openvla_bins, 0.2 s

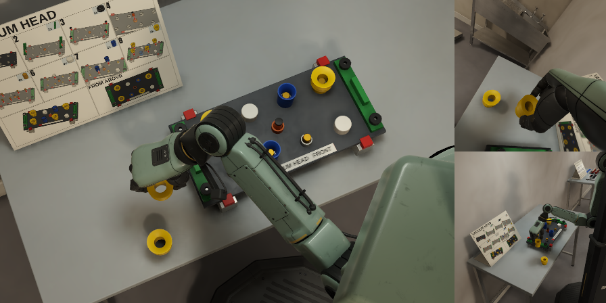R -137 70 1298, -2 33 94, -99 9 -6, 27, tips 20 23 149, 19 86 150, 8 54 76, -13 51 68. Base. Camera 2245, 1 -33 -94

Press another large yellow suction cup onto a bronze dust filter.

162 115 133 128 128 128 27 128 128 128 128 128 128 128 128 128 128 128 128 128 128 128
